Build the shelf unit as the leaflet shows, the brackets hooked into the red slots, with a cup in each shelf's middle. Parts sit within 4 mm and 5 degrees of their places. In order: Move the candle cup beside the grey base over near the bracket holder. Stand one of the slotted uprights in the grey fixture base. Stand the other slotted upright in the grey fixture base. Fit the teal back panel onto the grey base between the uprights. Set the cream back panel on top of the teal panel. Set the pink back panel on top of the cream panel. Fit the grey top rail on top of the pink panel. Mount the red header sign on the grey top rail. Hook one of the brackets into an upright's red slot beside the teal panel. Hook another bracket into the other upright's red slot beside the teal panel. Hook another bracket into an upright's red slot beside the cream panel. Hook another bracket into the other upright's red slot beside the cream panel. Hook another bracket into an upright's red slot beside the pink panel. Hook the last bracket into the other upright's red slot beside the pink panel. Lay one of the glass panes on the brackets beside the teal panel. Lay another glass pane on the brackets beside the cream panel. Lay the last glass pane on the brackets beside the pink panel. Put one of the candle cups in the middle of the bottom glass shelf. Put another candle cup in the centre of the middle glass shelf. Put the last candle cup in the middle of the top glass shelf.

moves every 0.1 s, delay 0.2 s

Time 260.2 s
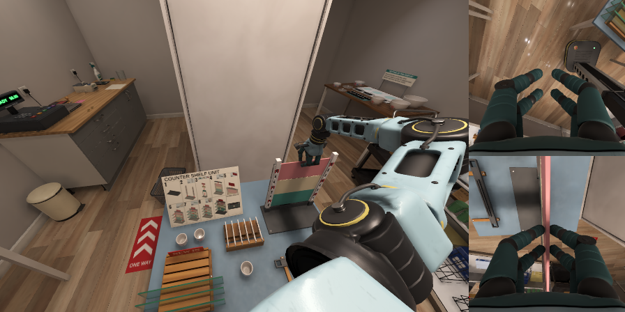C540 R586627390498600509484491598006t519489631i519511631m481511631r481489630e598546314 L380602183500600500577500564012t519515631i519486631m481486631r481514631e436560132 E460540

R500496499t500498500i500502500r500498500
R500488499m500502500
R500478498t500488500i500512500m500513500r500487500
R500468497501500499500t500486500i500514500m500514500r500486500
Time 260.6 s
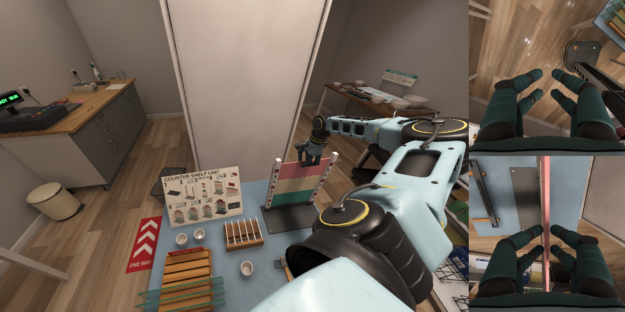C540 R586627390498600509484491598010t519487631i519513631m481513631r481487630e598546314 L380602183500600500577500564012t519515631i519486631m481486631r481514631e436560132 E460540

R502463488502501495500
R503463472505503489500r500494500
R501476457506504485500
R495498447505504486500
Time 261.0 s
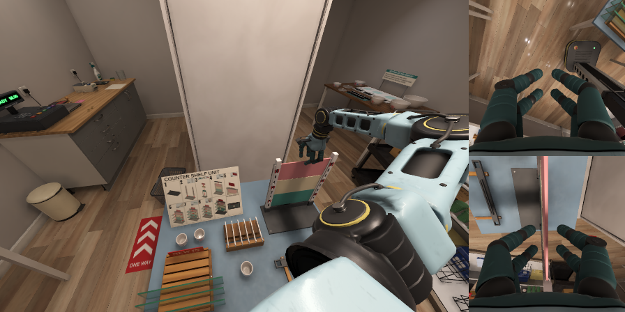C540 R586618389500600510484490598034t519474631i519525631m481525631r481475631e599543311 L380602183500600500577500564012t519515631i519486631m481486631r481514631e436560132 E460540

R489520445503503489500
R485537449502502492500
R484546454501501495500
R484551458500501497500
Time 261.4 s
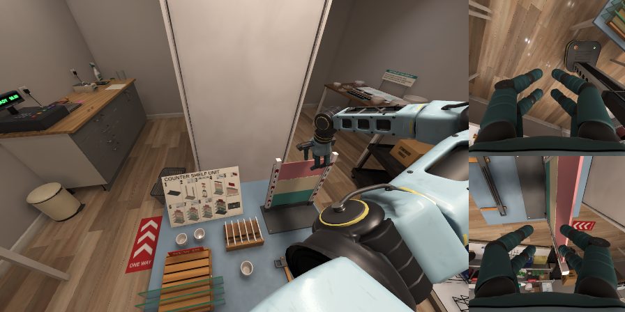C540 R586614375516597516486486598039t519472631i519527631m481527631r481473631e601530301 L380602183500600500577500564012t519515631i519486631m481486631r481514631e436560133 E460540

R485553461499500498500
R486554462
R487555463
R489556464499500501500
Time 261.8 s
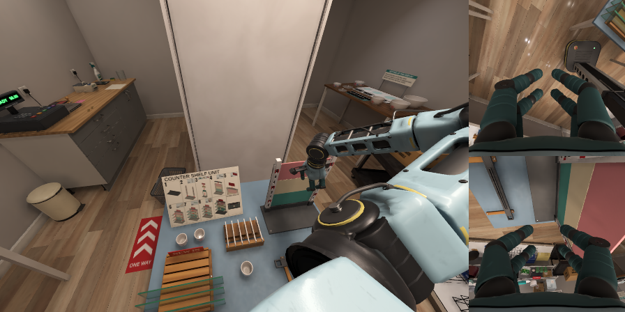C540 R581630360522596517487486598039t519472631i519527631m481527631r481473631e600529301 L380602183500600500577500564012t519515631i519486631m481486631r481514631e436560132 E460540

R491557465498500501500
R494557466498500502500
R497558467497500502500
R499558468497499503500
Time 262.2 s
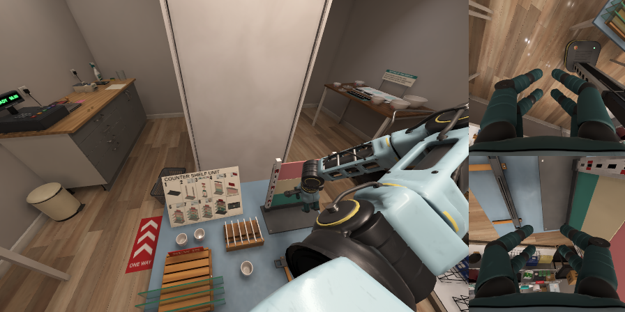C540 R577649349522596515487487598039t519472631i519527631m481527631r481473631e600536308 L380602183500600500577500564012t519515631i519486631m481486631r481514631e436560133 E460540

R503558468497499504500
R506558468497499504500
R510558469496499505500
R514557469495499507500
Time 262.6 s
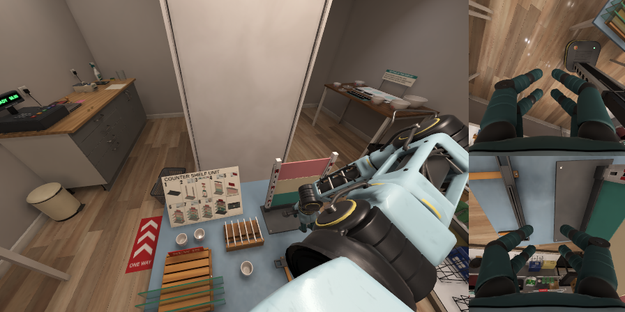C540 R576669338519597513486490599039t519472631i519527631m481527631r481473631e598548314 L380602183500600500577500564012t519515631i519486631m481486631r481514631e436560132 E460540

R519556471494499508500
R524555472494498509500
R525550475494498510500
R524541479494498509500
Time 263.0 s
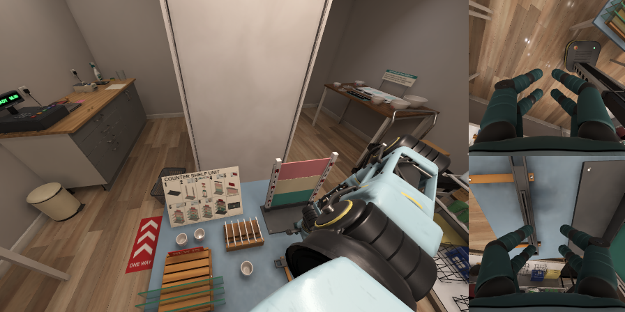C540 R580688328512599508486494599039t519472631i519527631m481527631r481473631e596561318 L380602183500600500577500564012t519515631i519486631m481486631r481514631e436560132 E460540

R518529484495499507500
hold
R504506496
hold
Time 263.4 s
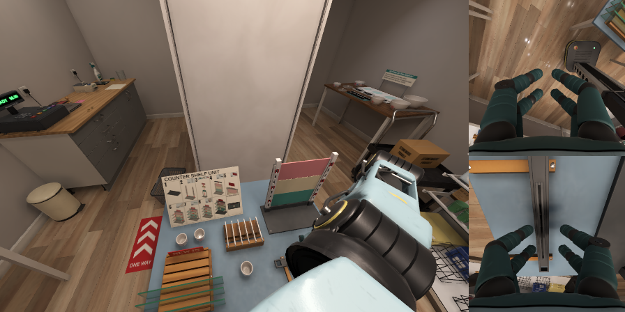C540 R587703320501600501484499599039t519472631i519527631m481527631r481473631e593572319 L380602183500600500577500564012t519515631i519486631m481486631r481514631e435560132 E460540

hold
hold
R500505500
R500510499
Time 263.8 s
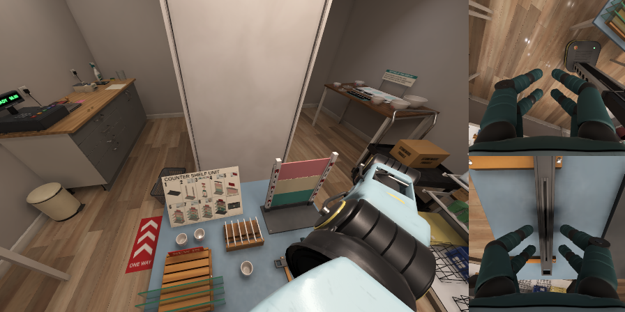C540 R588704319500600500484500599039t519472631i519527631m481527631r481473631e593573318 L380602183500600500577500564012t519515631i519486631m481486631r481514631e436560132 E460540

R500517499
R501521498499500500500
R501523499
R500523499
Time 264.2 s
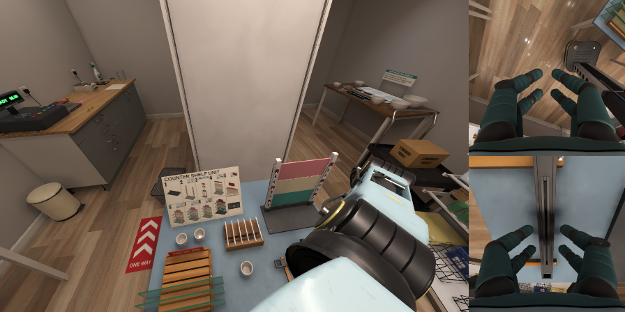C540 R588708319500600500484500599039t519472631i519527631m481527631r481473631e593576318 L380602183500600500577500564012t519515631i519486631m481486631r481514631e436560132 E460540

R500520499
R500515499
R500509500
hold
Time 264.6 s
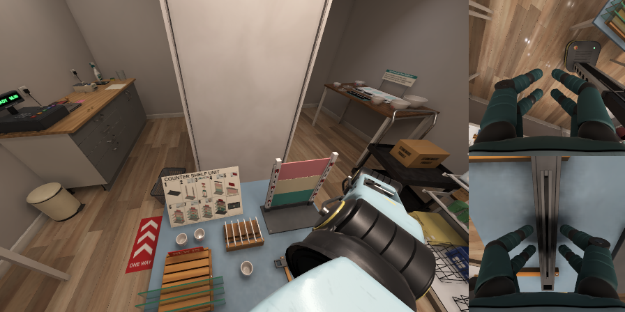C540 R588715318500600499484501599039t519472631i519527631m481527631r481473631e590583317 L380602183500600500577500564012t519515631i519486631m481486631r481514631e436560132 E460540

hold
Rt500504500i500495500m500496500r500504500
hold
Rt500504500m500496500
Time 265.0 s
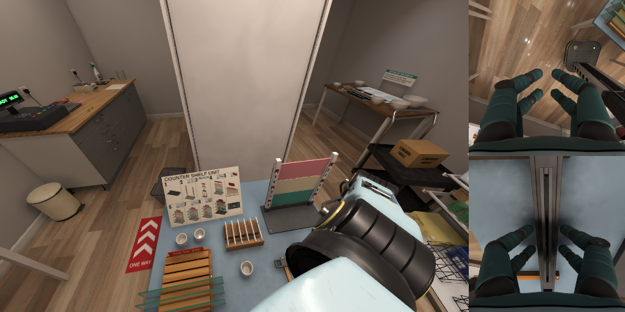C540 R588717319500600499484501599039t519472631i519527631m481527631r481473631e589586317 L380602183500600500577500564012t519515631i519486631m481486631r481514631e436560132 E460540

R500500500t500504500i500495500m500496500r500504500
Rt500504500i500495500m500496500r500504500
Rt500504500i500501500m500496500
Rt500504499i500492498m500493498r500507498
Rt500512496i500479492m500480493r500520493
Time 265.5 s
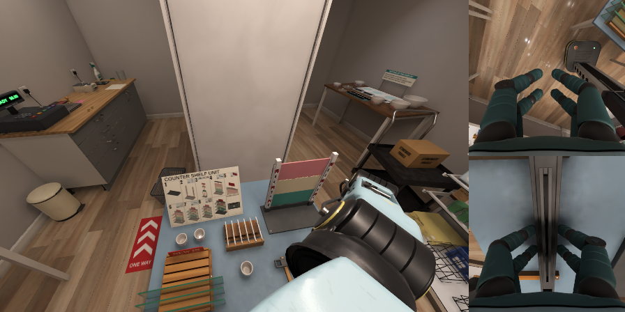C540 R588717319500600499484501599028t519478631i519522631m481523631r481478631e589586317 L380602183500600500577500564012t519515631i519486631m481486631r481514631e436560132 E460540

Rt500520492i500466484m500468485r500531486
Rt500521490i500465482m500467483r500533483
R500499500t500521491
R500493500
R500485500r500532484
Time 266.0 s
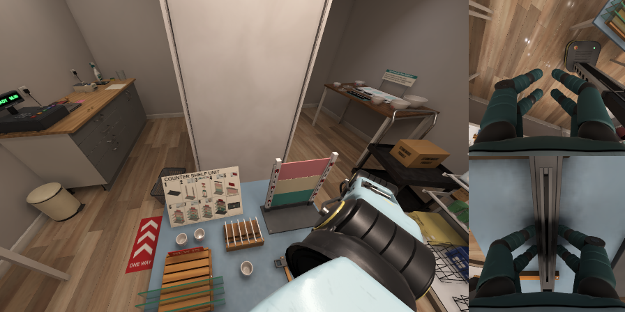C540 R588717319500600499484501599025t519480630i519521631m481521631r481480630e589586317 L380602183500600500577500564012t519515631i519486631m481486631r481514631e436560132 E460540

R498471503
R496459506501499499500
R491449516503499497500
R487444525505499495500
